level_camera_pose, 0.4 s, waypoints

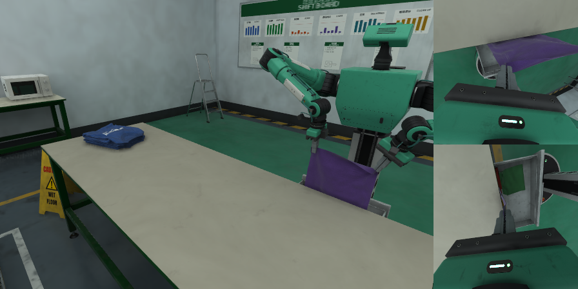R 461 454 1069, 10 99 11, 69 -15 71, 2. L 651 455 888, -17 92 36, -48 -40 78, 2. Base. Camera 1459, 0 37 93, 100 0 0
R615613517510599511569485571002 L663614472483592536452460578002 B500500500

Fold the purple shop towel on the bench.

R605617506513598515568480571003 L652617461486591539451459577000
